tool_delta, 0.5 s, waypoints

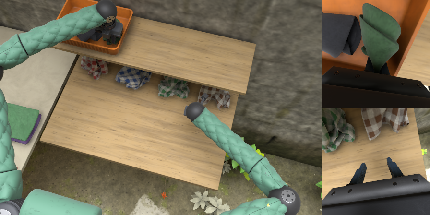R 182 1611 807, 12 91 41, 96 0 -28, 59. L -215 1323 1032, -2 99 11, 96 5 -27, 11. Base. Camera 1705, 0 89 46, 100 -1 0

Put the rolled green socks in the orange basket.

R500500500 L499499499500501500515 B500500500
